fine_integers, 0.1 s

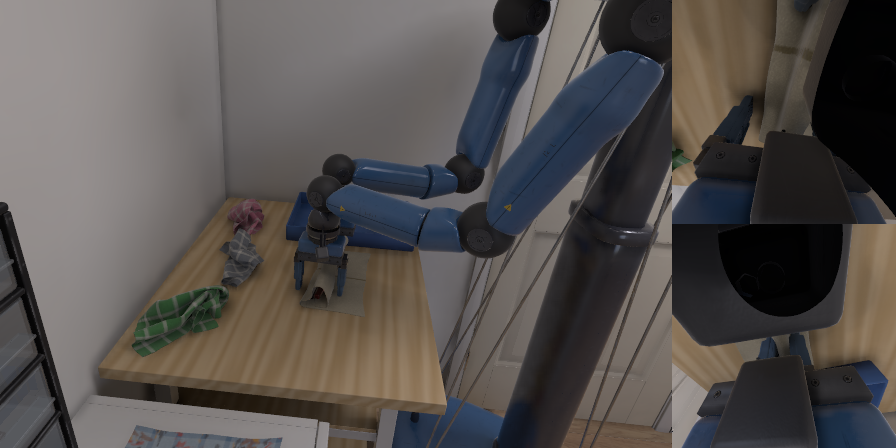R 448 -119 28, 0 1 -100, 98 -18 0, 18. L 477 -4 17, 0 0 -100, -98 17 0, 84. Base. Camera 480 828 583, -3 -90 -44, -100 0 6
44773,-11899,2833,-24054,-20111,-49,1835,47695,-450,1733,-20165,24028,32,8424,0,0,0

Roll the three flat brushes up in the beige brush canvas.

44836,-11916,2803,-24051,-20109,-63,3035,47708,-457,1733,-20169,24031,27,8424,-5,3,-1
